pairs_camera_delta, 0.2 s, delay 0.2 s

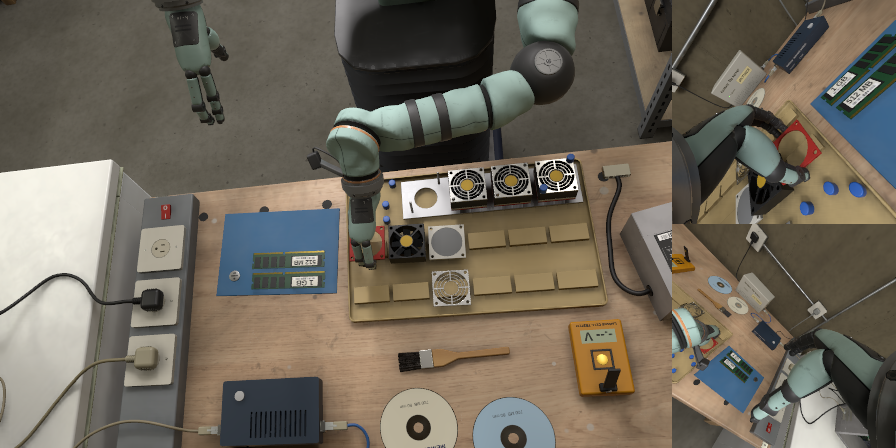R -156 -185 838, 20 38 90, -3 92 -38, 81, tips 13 -10 103, 18 89 104, 3 90 105. L 52 31 1054, 20 40 90, 1 -92 40, 57, tips 13 -5 104, 18 -74 105, 3 -74 105. Camera 1900, -20 -38 -90

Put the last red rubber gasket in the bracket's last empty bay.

R: position x=+0 y=+0 z=+0 rotation rx=-0.1 ry=-0.1 rz=+0.0 | L: position x=+31 y=-49 z=-29 rotation rx=+0.0 ry=+0.1 rz=+0.0 grip=-14 thumb thumb_x=+0 thumb_y=-4 thumb_z=+0 index index_x=+0 index_y=+2 index_z=+0 middle middle_x=+0 middle_y=+2 middle_z=+0
